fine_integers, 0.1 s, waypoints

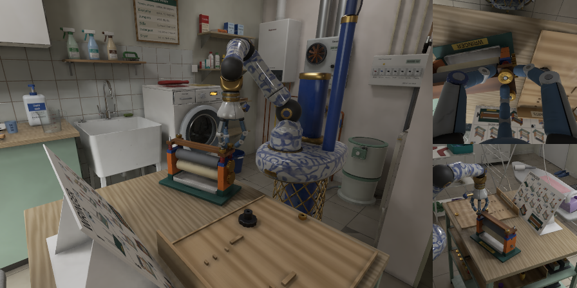R 430 -11 198, 0 0 -100, 45 89 0, 34, tips 0 -25 146, 22 12 146, -22 12 146. Base. Camera 1005 517 444, -66 -69 -30, -72 69 1
43026,-1090,19795,7311,30546,-50,3418,0,-2512,14632,2201,1208,14633,-2173,1243,14621,0,0,0

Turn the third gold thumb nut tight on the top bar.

42966,-1082,19793,-3917,31196,-64,3512,0,-2581,14617,2207,1220,14629,-2197,1214,14609,-8,-37,0
